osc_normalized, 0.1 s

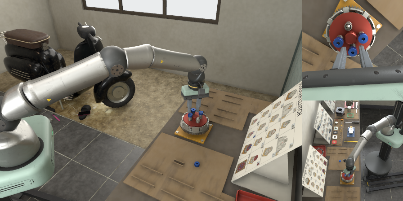R 750 40 883, 0 0 -100, -98 18 0, 28. Base. Camera 289 -691 1506, 28 78 -56, 94 -35 -3

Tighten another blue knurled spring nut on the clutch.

[-0.001, -0.003, 0.004, 0.009, 0.010, 0.356, 0.49, 0.000, 0.000, 0.000]
